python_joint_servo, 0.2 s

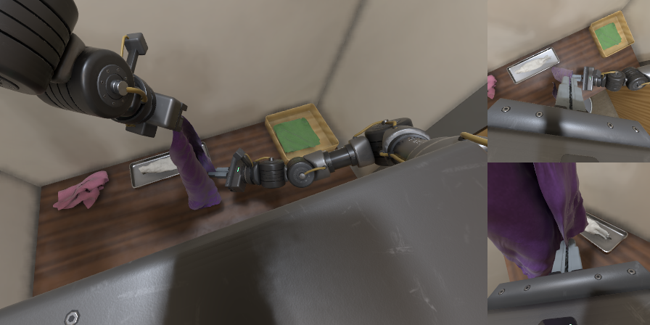R joints 37 37 -98 108 17 -18 41, 424 -26 171, 48 78 -41, 85 -53 0, 2. L joints 120 10 -102 135 -63 -12 -4, 422 16 470, 37 -30 -88, -63 -78 0, 2. Torso joints 945. Base. Camera 110 -22 821, 43 -16 -89, -34 -94 0
right.servo_j([0.641, 0.653, -1.702, 1.880, 0.291, -0.313, 0.718])
right.gripper.move(0.002)
left.servo_j([2.094, 0.182, -1.779, 2.348, -1.093, -0.202, -0.068])
left.gripper.move(0.002)
torso.move(0.945)
base.move(0.000, 0.000, 0.000)

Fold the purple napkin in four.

right.servo_j([0.650, 0.655, -1.703, 1.886, 0.279, -0.322, 0.724])
right.gripper.move(0.004)
left.servo_j([2.090, 0.195, -1.779, 2.352, -1.089, -0.204, -0.080])
left.gripper.move(0.003)
